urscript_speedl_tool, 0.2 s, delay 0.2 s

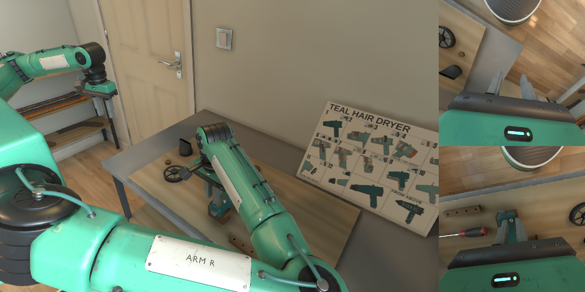R -11 543 505, -2 100 2, -78 -3 63, 17. L -413 442 818, 0 100 -1, -94 0 33, 40. Base. Camera 651, 1 58 81, 100 -2 0

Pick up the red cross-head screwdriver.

speedl(in_tool([-0.003, 0.002, -0.099, 0.03, -0.02, 0.00]), a=5) # right
rq_move(216) # right
speedl(in_tool([0.000, 0.000, 0.000, 0.00, 0.00, 0.00]), a=5) # left
rq_move(163) # left
set_base([0.000, 0.000, 0.00])
